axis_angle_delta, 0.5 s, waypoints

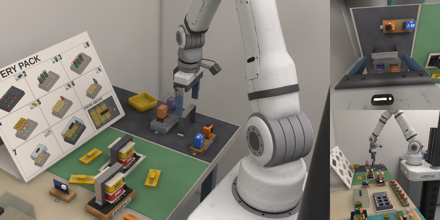R 438 -241 96, 0 0 -100, -13 99 0, 104. Base. Camera -185 771 820, 48 -69 -54, -81 -58 2

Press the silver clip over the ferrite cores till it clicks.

position: 0.0 -0.1 -3.6; rotation: -0.01 0.07 -1.00 0.5
base: 0.0 0.0 0.0
